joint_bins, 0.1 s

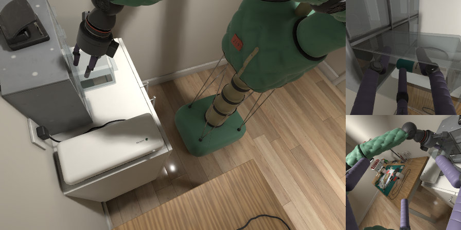R joints 46 -3 22 118 77 77 44, 443 -282 515, 67 74 -7, 71 -67 -23, 102. L joints -18 80 -7 50 -33 42 149, 788 -66 256, 41 -6 -91, -84 -42 -35, 44. Torso joints 394. Camera 774 385 767, -30 -35 -89, -90 42 14

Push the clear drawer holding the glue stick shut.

128 128 128 128 128 128 128 255 126 117 129 138 128 128 128 11 128
